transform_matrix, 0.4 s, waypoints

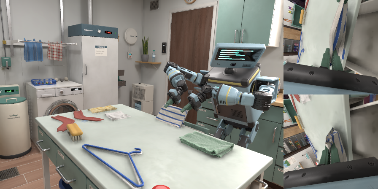R 650 -158 947, 78 3 -62, -62 0 -78, 4. L 650 -15 947, 75 -29 -59, -62 1 -79, 7. Base. Camera 1668 761 1300, -64 -74 -20, -76 65 3
right matrix: 0.028 -0.622 0.782 0.650 -0.999 -0.004 0.033 -0.158 -0.017 -0.783 -0.622 0.947; gripper: 0.004
left matrix: -0.238 -0.616 0.751 0.650 -0.956 0.012 -0.294 -0.015 0.172 -0.788 -0.592 0.947; gripper: 0.007
base: 0.000 0.000 0.000

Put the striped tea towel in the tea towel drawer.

right matrix: 0.019 -0.749 0.662 0.631 -1.000 0.002 0.030 -0.158 -0.024 -0.663 -0.749 1.011; gripper: 0.001
left matrix: -0.201 -0.745 0.636 0.632 -0.957 0.010 -0.291 -0.016 0.210 -0.667 -0.715 1.011; gripper: 0.006
